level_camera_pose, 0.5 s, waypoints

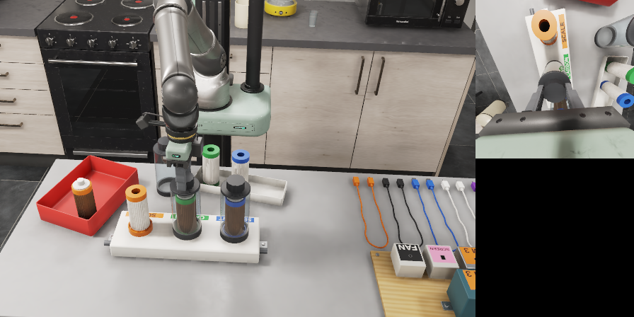R -109 701 871, 0 100 0, 13 0 99, 42. Base. Camera 911, 1 59 81, 100 -2 0
R473675468500600500513500599042 B500500500

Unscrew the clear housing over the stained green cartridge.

R473675467499600500418500557032
